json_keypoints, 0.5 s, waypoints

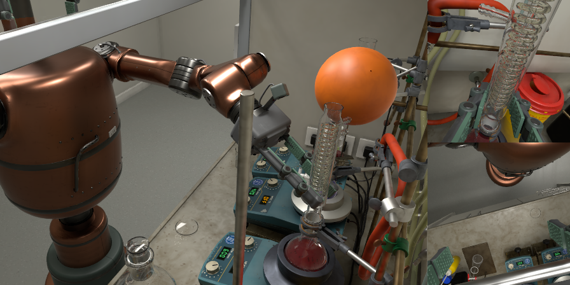R 299 -186 1570, 0 0 -100, 0 100 0, 138. L 864 -171 1352, 84 -33 -42, -37 -93 0, 33. Camera 926 -699 1755, -38 76 -52, 89 45 0
{"right": {"points": [299.3, -186.1, 1689.8, 299.2, -265.1, 1569.8, 299.4, -107.1, 1569.8]}, "left": {"points": [763.0, -131.3, 1402.6, 854.6, -196.0, 1352.2, 874.1, -147.0, 1352.4]}}

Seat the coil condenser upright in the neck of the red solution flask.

{"right": {"points": [300.6, -186.6, 1689.7, 300.6, -265.6, 1569.7, 300.7, -107.6, 1569.7]}, "left": {"points": [762.5, -131.2, 1404.8, 859.7, -180.9, 1353.9, 867.1, -162.1, 1353.8]}}
